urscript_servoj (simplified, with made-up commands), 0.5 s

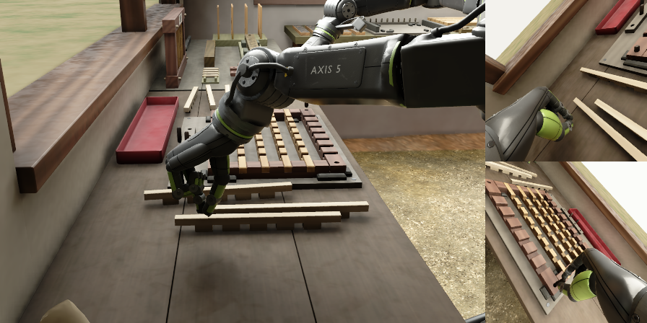R joints 97 71 -104 113 92 -45 -4, 456 -250 69, -1 0 -100, 71 70 -1, 0, tips 15 36 124, 16 58 126, 7 44 68, -10 41 61, -21 40 55. L joints 95 79 -106 108 65 -49 40, 483 388 48, -1 -1 -100, -100 -1 1, 0, tips 14 -37 123, 19 -48 125, 6 -44 68, -10 -41 60, -21 -40 55. Torso joints 372. Base. Camera 220 1016 378, 28 -89 -36, -95 -30 -1
right: servoj([1.6895, 1.2337, -1.8200, 1.9669, 1.5991, -0.7919, -0.0699])
right: rq_move(255)
right: set_thumb([0.015, 0.036, 0.124])
right: set_index([0.016, 0.058, 0.126])
right: set_middle([0.007, 0.044, 0.068])
right: set_ring([-0.010, 0.041, 0.061])
right: set_little([-0.021, 0.040, 0.055])
left: servoj([1.6611, 1.3812, -1.8468, 1.8891, 1.1381, -0.8532, 0.6961])
left: rq_move(255)
left: set_thumb([0.014, -0.037, 0.123])
left: set_index([0.019, -0.048, 0.125])
left: set_middle([0.006, -0.044, 0.068])
left: set_ring([-0.010, -0.041, 0.060])
left: set_little([-0.021, -0.040, 0.055])
set_torso([0.372])
set_base([0.000, 0.000, 0.0000])

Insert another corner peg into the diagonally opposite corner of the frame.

right: servoj([1.6916, 1.2519, -1.8173, 1.9850, 1.5966, -0.7977, -0.0686])
right: set_thumb([0.016, 0.040, 0.123])
right: set_index([0.016, 0.054, 0.125])
right: set_middle([0.007, 0.044, 0.070])
right: set_ring([-0.010, 0.041, 0.063])
right: set_little([-0.021, 0.040, 0.056])
left: set_thumb([0.015, -0.041, 0.122])
left: set_index([0.018, -0.050, 0.125])
set_base([0.000, 0.000, -0.0002])
